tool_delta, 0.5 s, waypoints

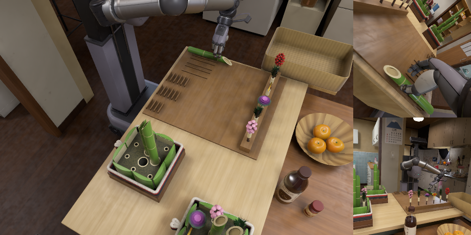R 152 796 869, 0 100 0, -46 0 -89, 35, tips 13 15 105, 20 63 106, 5 63 106, -8 34 56. Base. Camera 851, -4 83 56, 100 4 0

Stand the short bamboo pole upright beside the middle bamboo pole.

R499500529500500500501t500499500i500500500m500501500r500500500 B500500500
